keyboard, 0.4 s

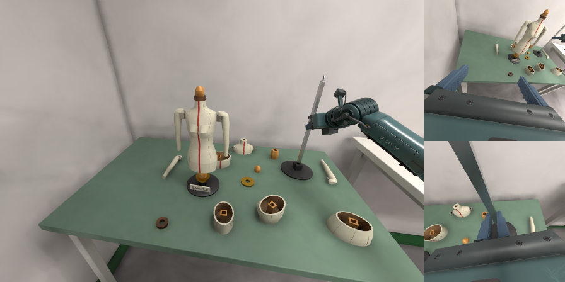R 392 269 602, -2 58 81, 100 -1 3, 11. L -439 193 168, 37 44 82, 92 -8 -37, 110. Base. Head -6 29. Camera 1215, 0 48 87, 100 0 0

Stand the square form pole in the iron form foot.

R> f7 s2 q1 j1 x11
